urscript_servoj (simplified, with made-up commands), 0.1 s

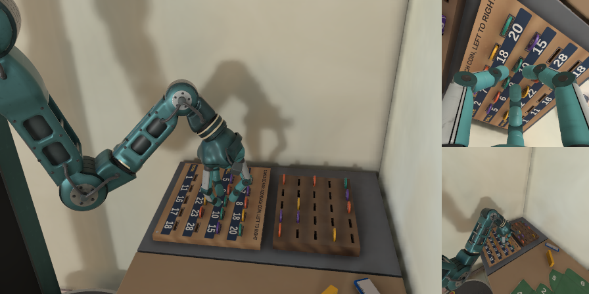R joints -38 10 123 -18 -95 -160, 396 206 73, 2 0 -100, -98 -18 -2, 23, tips 0 -20 153, 17 10 152, -18 10 152. Torso joints 523. Base. Camera 679 -511 628, -32 81 -49, 94 35 -4
servoj([-0.6705, 0.1718, 2.1396, -0.3127, -1.6525, -2.7893])
rq_move(214)
set_thumb([0.000, -0.020, 0.153])
set_index([0.017, 0.010, 0.152])
set_middle([-0.018, 0.010, 0.152])
set_torso([0.523])
set_base([0.000, 0.000, 0.0000])

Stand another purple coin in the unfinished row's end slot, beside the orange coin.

servoj([-0.5992, 0.2871, 1.9668, -0.2680, -1.5817, -2.8250])
set_index([0.018, 0.010, 0.152])
set_middle([-0.018, 0.010, 0.153])
set_base([0.000, 0.000, 0.0001])
